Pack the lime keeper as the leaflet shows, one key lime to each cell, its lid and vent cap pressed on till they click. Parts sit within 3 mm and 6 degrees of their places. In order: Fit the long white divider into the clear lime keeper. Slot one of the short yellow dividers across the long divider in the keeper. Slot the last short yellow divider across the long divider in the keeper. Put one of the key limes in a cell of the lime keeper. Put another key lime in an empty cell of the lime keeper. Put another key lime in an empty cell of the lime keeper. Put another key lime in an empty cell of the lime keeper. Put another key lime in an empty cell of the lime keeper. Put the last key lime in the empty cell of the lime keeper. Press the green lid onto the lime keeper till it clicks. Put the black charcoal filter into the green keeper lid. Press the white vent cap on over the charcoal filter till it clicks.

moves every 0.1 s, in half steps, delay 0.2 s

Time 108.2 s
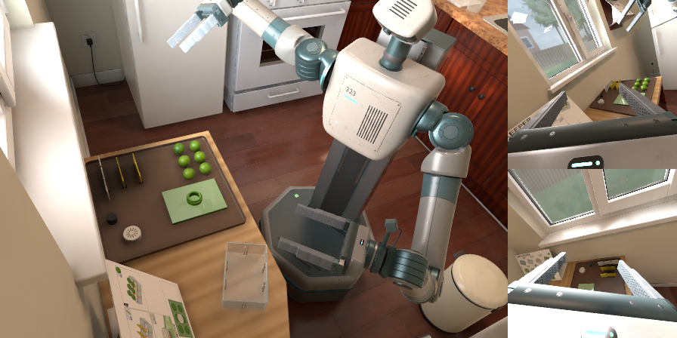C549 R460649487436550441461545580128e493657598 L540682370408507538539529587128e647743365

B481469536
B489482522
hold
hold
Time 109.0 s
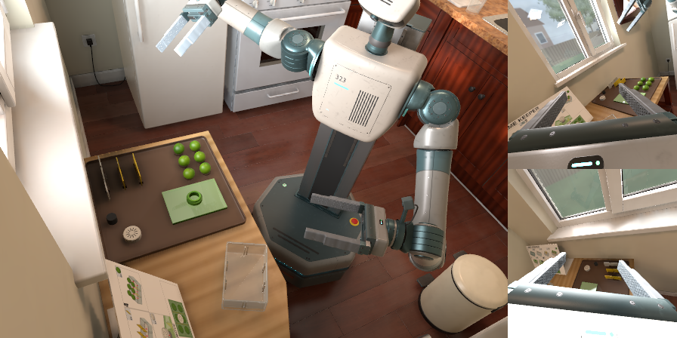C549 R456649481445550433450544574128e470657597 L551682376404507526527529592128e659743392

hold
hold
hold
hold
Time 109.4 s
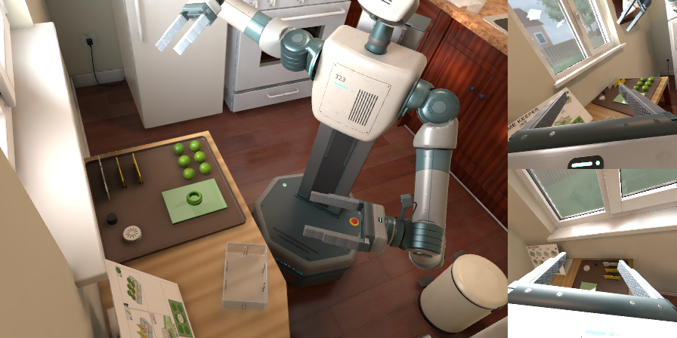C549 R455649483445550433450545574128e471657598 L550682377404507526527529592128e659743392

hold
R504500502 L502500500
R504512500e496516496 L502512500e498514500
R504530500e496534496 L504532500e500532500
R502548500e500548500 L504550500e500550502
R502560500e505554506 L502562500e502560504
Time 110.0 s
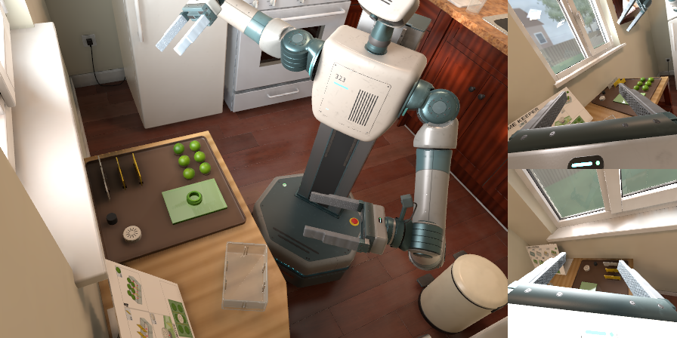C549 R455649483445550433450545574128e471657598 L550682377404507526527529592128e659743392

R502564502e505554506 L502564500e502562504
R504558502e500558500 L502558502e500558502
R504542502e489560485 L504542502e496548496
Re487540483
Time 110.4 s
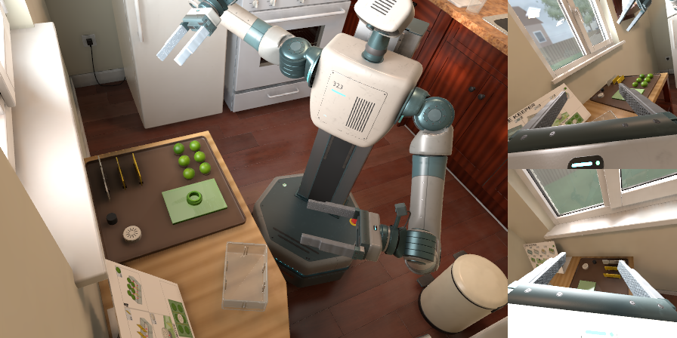C549 R455657482445550433450545574128e472665599 L550690377404507526527529592128e659751392

hold
hold
hold
hold
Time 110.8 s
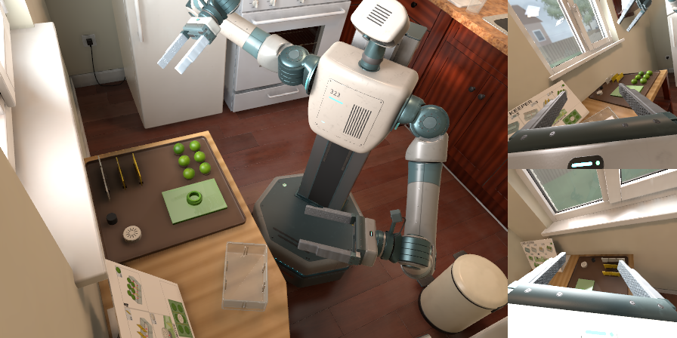C549 R455664483445550433450545574128e471672598 L550697377404507526527529592128e659758392

hold
R498506498502496502500 L510500495500498500500
R494516496502490502486 L521498488
R487534493504482504500 L542498473500494500500
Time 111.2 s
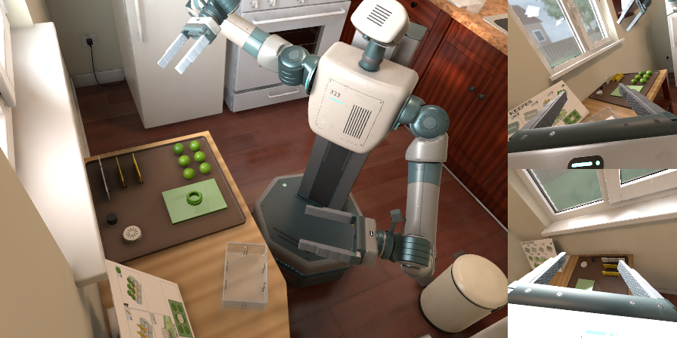C549 R455664483445550433450545574128e471672598 L551697377404507526527529592128e659758392

R481550492505472506485 L561498463500492500500
R473568490509464509500 L574498454500490500500
R465580487509456511486 L578498452500488500500
R461588485509452513500 L566498459
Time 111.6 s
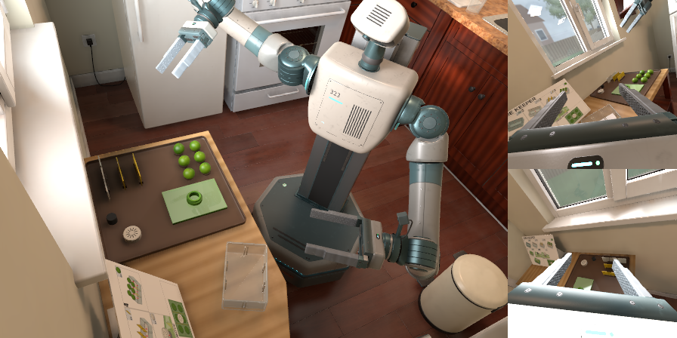C549 R453669481449550430444542571099e476671605 L555697374403507523524529593128e663757392

R457592484507452513485 L549498470500492500500
R457592486507452515500 L527500484
R457594484507452515486 L515500493
R457592484507452517500
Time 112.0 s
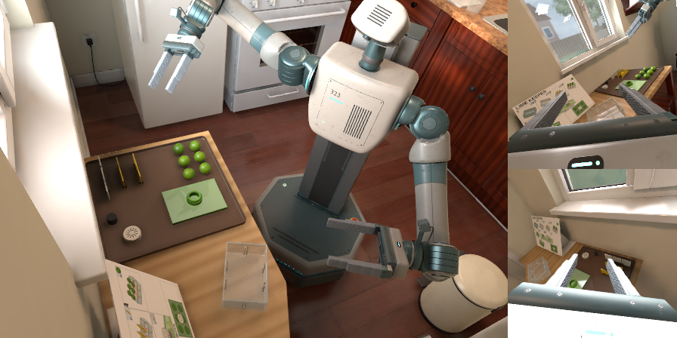C549 R447682479465552422425535556070e484671612 L566697367402507518520529594128e672757392

R457592484505450516486
R459592485505450516500 L502498500
R459592485502450518494
R459592483502450518500
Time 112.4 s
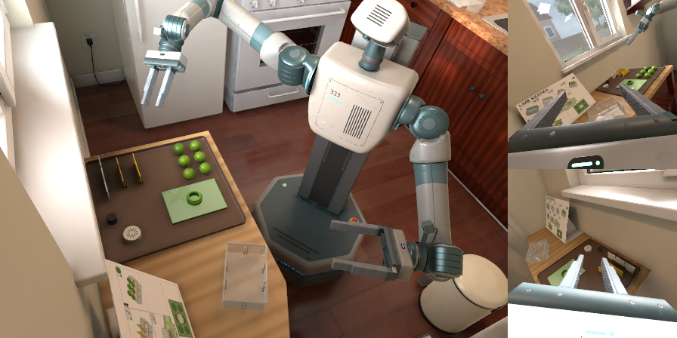C549 R440697476483552417410527535042e482674611 L567697366402508517519529594128e673757392

R459592483500452518500
R459592483500452518500
R459594483498450518500
R459592483498450518500
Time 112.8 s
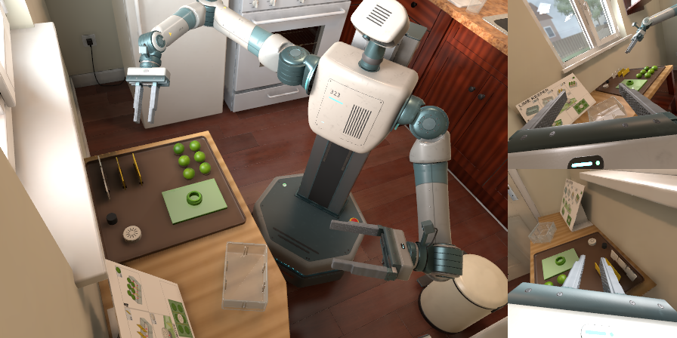C549 R433713473501553415402518510036e475680604 L567697366402508517519529594128e673757392

R459592483496450518500
R456586480495454518500
R452582478495458516500
R440568473495466514500
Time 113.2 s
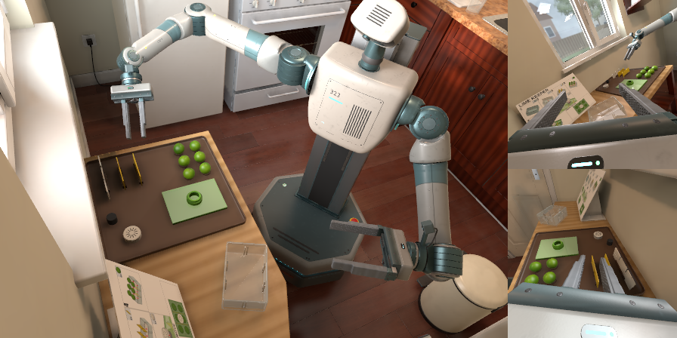C549 R426728470520553417402509482036e466684593 L567697366402508517518529594128e673757392

R429552466497474510500
R417532461
R413518457500492504500e458516374
R419508459 Le492504501
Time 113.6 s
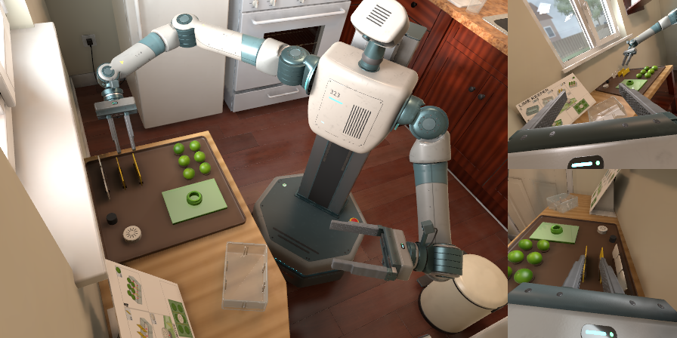C549 R417740466533552421407502462036e457687576 L567697366402508517518529594128e673757392

R429500464
R448498474
R465496483
R483496491
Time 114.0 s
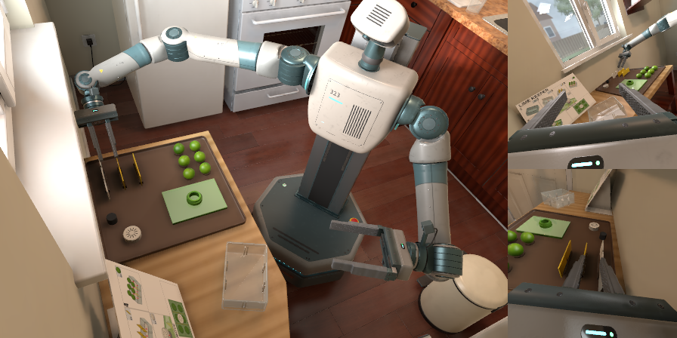C549 R403743460536552423409500458036e450690557 L567697366402508517519529594128e673757393

hold
hold
hold
hold
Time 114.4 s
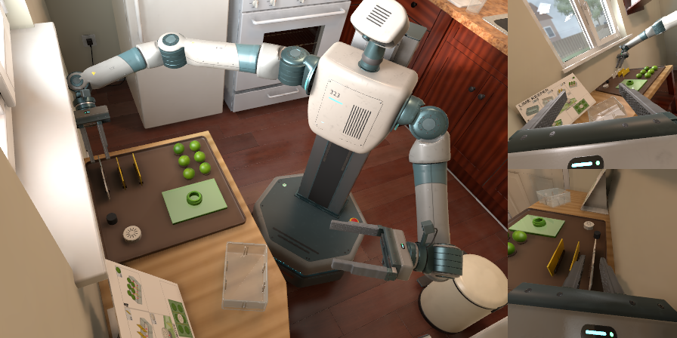C549 R399743458535553423409500459036e449691550 L567697366402508517519529594128e673757393

hold
hold
hold
hold
R504494502 L506498501
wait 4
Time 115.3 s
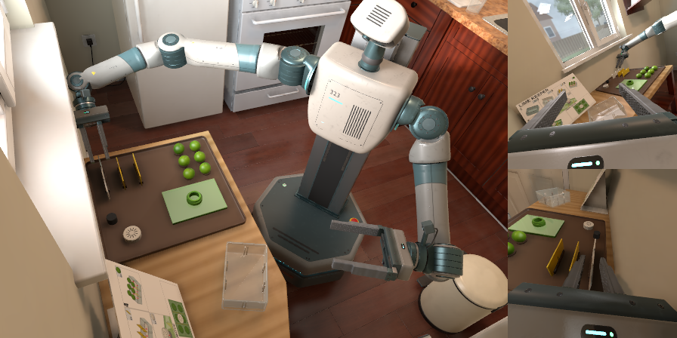C549 R399743458535553423409500459036e449691550 L568697366402507517519529594128e673757393

R504500496
R505504490500502500495
R509510483
R512516473500502500493
R517524465
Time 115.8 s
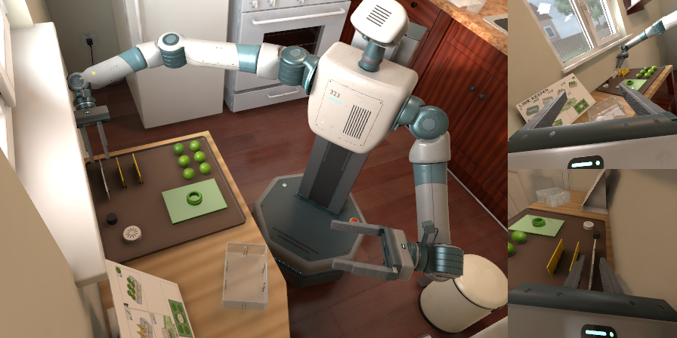C549 R399743457535553422409500459032e449691550 L568697366402508517519529594128e673757393

R519528459500500500494
R521526460
R519522463
R516516471
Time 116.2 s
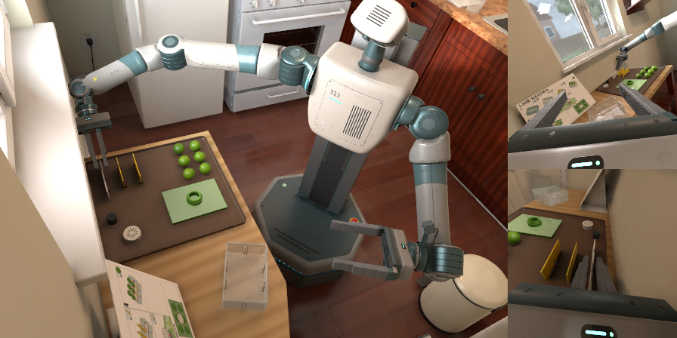C549 R400746453534553422408500460019e449693548 L568697366402508517519529594128e673757393

R512512479
hold
hold
hold
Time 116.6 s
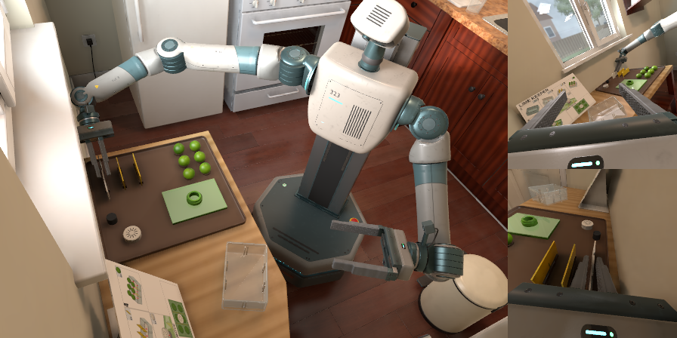C549 R403750447534553422409500460019e449694546 L568697366402508517519529594128e673757393

R504496500500500502481
hold
hold
hold
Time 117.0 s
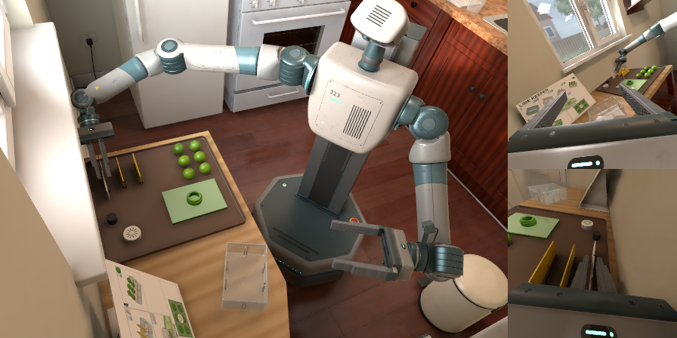C549 R403750446534553422409500460017e449694546 L568697366402508517519529594128e673757393

hold
hold
hold
hold
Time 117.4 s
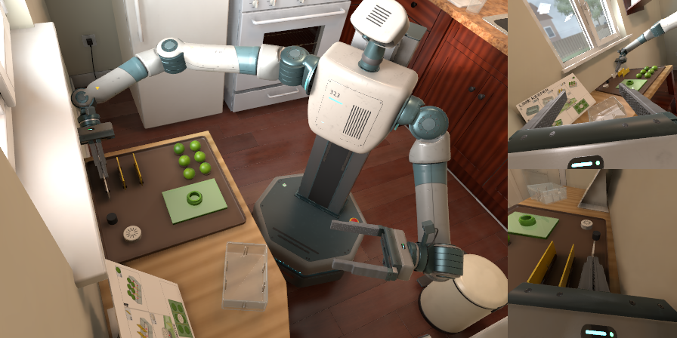C549 R403750446534553422408499460002e449694546 L568697366402508517519529594128e673757393

hold
hold
R504492500
R504488502
R506478502
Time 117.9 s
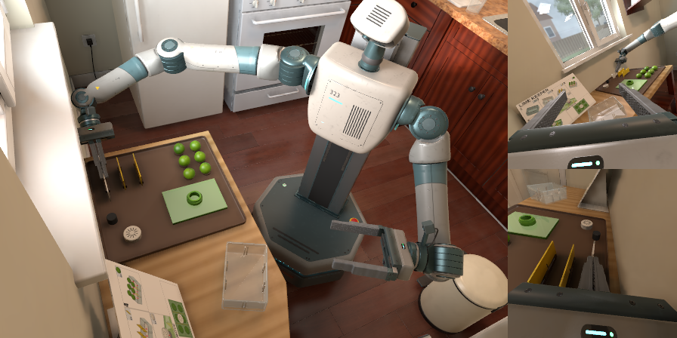C549 R403750446534553422408499460002e449694546 L568697366402508517519529594128e673757393

R510470505
R517464507
R527464512
R535466517
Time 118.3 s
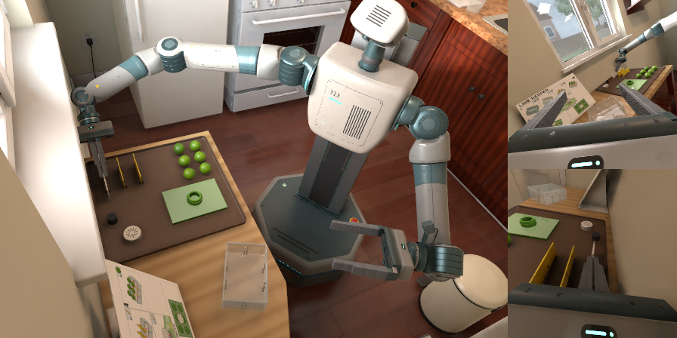C549 R403748446534553422408499460002e449693547 L568697366402508517519529594128e673757393

R539468519
R539466519
R537460517
R535452515
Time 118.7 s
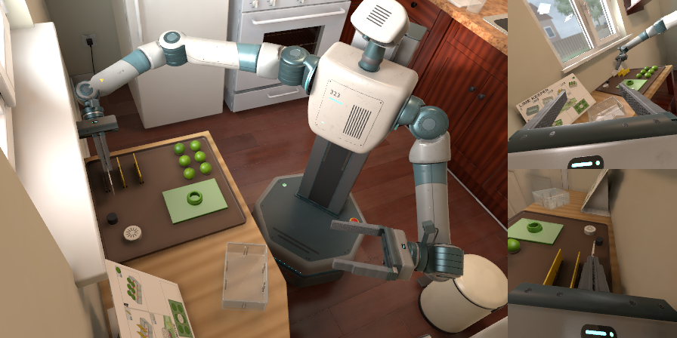C549 R408743448534553422408500460002e450690554 L568697366402507517519529594128e673757393

R539450517
R550454524
R564458529
R574458530
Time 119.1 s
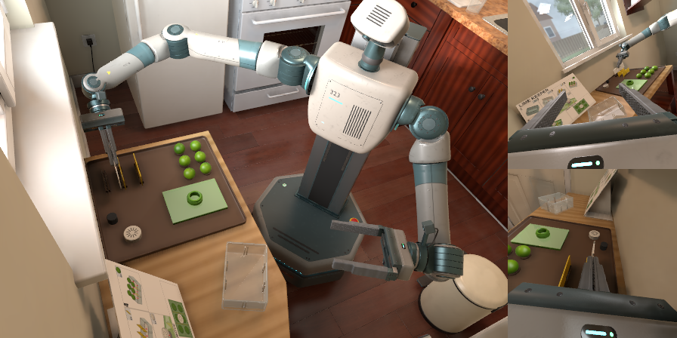C549 R413737451534553422408500460002e452688562 L568697366402507517519529594128e673757393

R579456521
R578452499500502498500
R577452472502506500500
R583458445502508500500 L502498500
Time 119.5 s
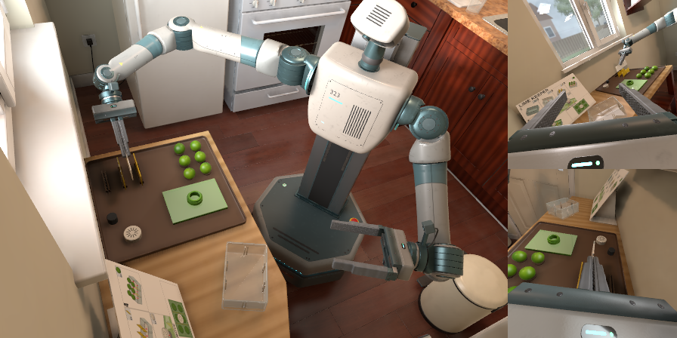C549 R422732455534553422408499460002e455686573 L568697366402507517519529594128e673757393

R591466423502510500500
R598476410500512500500
R603482402500512500500e485490465 Le500500500
R605486400500512500500
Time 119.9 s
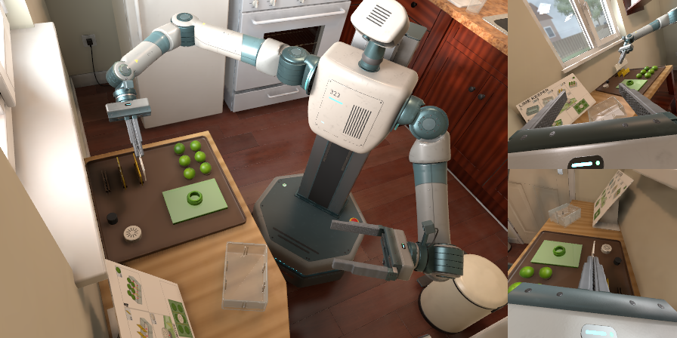C549 R436725449531554422407500464002e457685576 L568697366402507517519529594128e673757393

R605488400500512502500
R603492402502514502500
R605494402502514500500
R605496400500514500500
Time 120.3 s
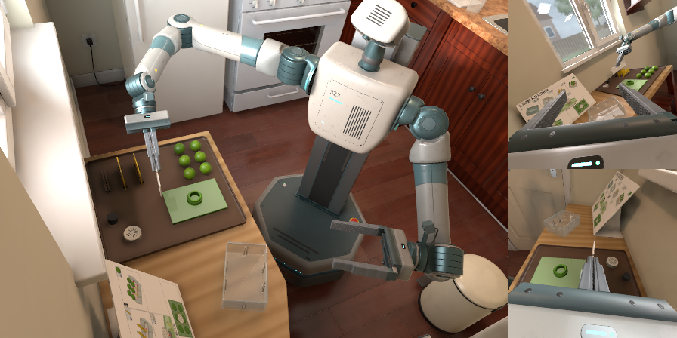C549 R452723433525555420405500470002e454684570 L568697366402508517519529594128e673757392

R605498400500514500500
R605502400500514500500e477478386
R603502400500514500500e483478372
R603504400500514500500
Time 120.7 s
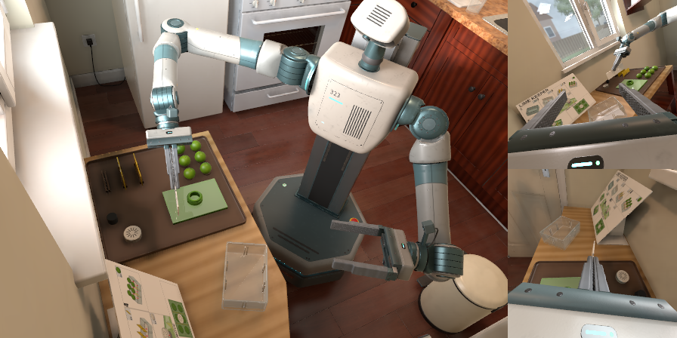C549 R468723417518556419403500477002e450681556 L568697366402508517519529594128e673757392

R603508402502514500500
R603508400502514500500
R603510402500514500500e509516344
R601512402500514500500e520520339
